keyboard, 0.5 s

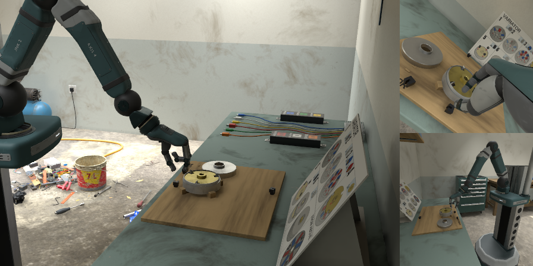R -58 486 1191, 14 99 4, 96 -13 -26, 10, tips 15 29 125, 15 64 126, 6 43 74. Base. Camera 1382, 0 31 95, 100 0 0

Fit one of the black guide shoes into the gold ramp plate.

> d14 f7 w65 i20 e15 l1
